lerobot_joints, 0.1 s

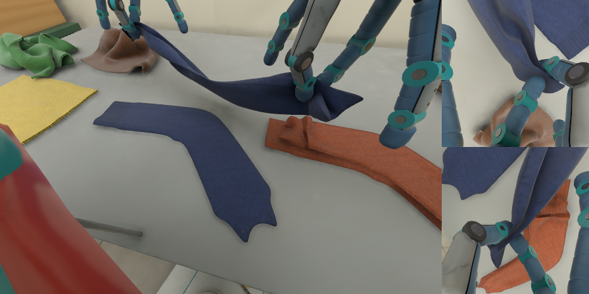R joints 87 15 -73 103 85 -92 134, 316 46 136, 0 0 -100, 87 -50 0, 0, tips 0 -12 123, 75 0 122, 0 1 118, -76 0 122. L joints 44 84 -42 127 88 -89 79, 352 360 135, 0 0 -100, -90 -43 0, 0, tips 0 33 122, 76 0 122, 0 25 109, -75 0 122. Torso joints 417. Base. Head 34 52. Camera 139 43 223, 51 35 -78, 56 -83 0
{"right_j1.pos": 87.4, "right_j2.pos": 14.9, "right_j3.pos": -72.6, "right_j4.pos": 102.8, "right_j5.pos": 85.0, "right_j6.pos": -91.6, "right_j7.pos": 134.0, "right_grip.pos": 0, "right_thumb_x.pos": 0.0, "right_thumb_y.pos": -12.1, "right_thumb_z.pos": 123.2, "right_index_x.pos": 75.3, "right_index_y.pos": 0.0, "right_index_z.pos": 121.8, "right_middle_x.pos": 0.0, "right_middle_y.pos": 0.6, "right_middle_z.pos": 118.0, "right_ring_x.pos": -75.8, "right_ring_y.pos": 0.0, "right_ring_z.pos": 121.8, "left_j1.pos": 44.0, "left_j2.pos": 83.9, "left_j3.pos": -41.7, "left_j4.pos": 127.2, "left_j5.pos": 88.4, "left_j6.pos": -88.9, "left_j7.pos": 78.9, "left_grip.pos": 0, "left_thumb_x.pos": 0.0, "left_thumb_y.pos": 32.8, "left_thumb_z.pos": 122.3, "left_index_x.pos": 75.6, "left_index_y.pos": 0.0, "left_index_z.pos": 121.7, "left_middle_x.pos": 0.0, "left_middle_y.pos": 25.3, "left_middle_z.pos": 108.7, "left_ring_x.pos": -75.0, "left_ring_y.pos": 0.0, "left_ring_z.pos": 122.0, "t1.pos": 417.4, "forward.pos": 0.0, "left.pos": 0.0, "turn_left.pos": 0.0, "pan.pos": 34.3, "tilt.pos": 51.6}

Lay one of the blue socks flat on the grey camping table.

{"right_j1.pos": 86.8, "right_j2.pos": 12.8, "right_j3.pos": -73.3, "right_j4.pos": 103.5, "right_j5.pos": 84.0, "right_j6.pos": -91.5, "right_j7.pos": 137.0, "right_grip.pos": 0, "right_thumb_x.pos": 0.0, "right_thumb_y.pos": 12.4, "right_thumb_z.pos": 105.9, "right_index_x.pos": 75.8, "right_index_y.pos": 0.0, "right_index_z.pos": 121.4, "right_middle_x.pos": 0.0, "right_middle_y.pos": -23.0, "right_middle_z.pos": 97.8, "right_ring_x.pos": -75.5, "right_ring_y.pos": 0.0, "right_ring_z.pos": 121.9, "left_j1.pos": 39.1, "left_j2.pos": 86.6, "left_j3.pos": -39.1, "left_j4.pos": 129.4, "left_j5.pos": 87.9, "left_j6.pos": -87.2, "left_j7.pos": 77.6, "left_grip.pos": 0, "left_thumb_x.pos": 0.0, "left_thumb_y.pos": 13.7, "left_thumb_z.pos": 114.3, "left_index_x.pos": 76.2, "left_index_y.pos": 0.0, "left_index_z.pos": 121.7, "left_middle_x.pos": 0.0, "left_middle_y.pos": 33.9, "left_middle_z.pos": 98.8, "left_ring_x.pos": -75.1, "left_ring_y.pos": 0.0, "left_ring_z.pos": 121.9, "t1.pos": 419.9, "forward.pos": 0.0, "left.pos": 0.0, "turn_left.pos": 0.0, "pan.pos": 34.3, "tilt.pos": 51.6}
